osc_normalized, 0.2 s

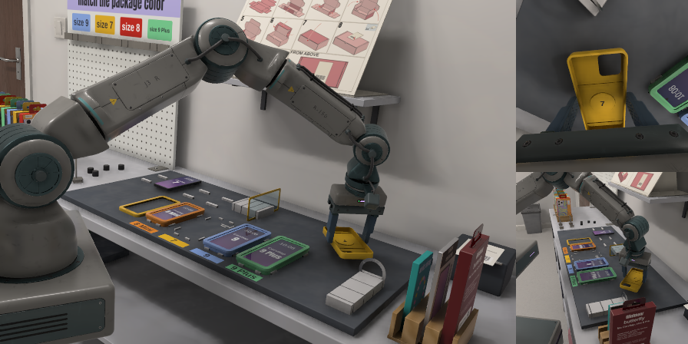R 694 -37 824, 7 19 -98, -94 34 0, 71. Base. Camera 16 -801 1223, 48 84 -26, 88 -47 9

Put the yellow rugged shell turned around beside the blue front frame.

[-0.179, 0.160, 0.001, 0.012, -0.004, 0.445, -0.26, 0.000, 0.000, 0.000]
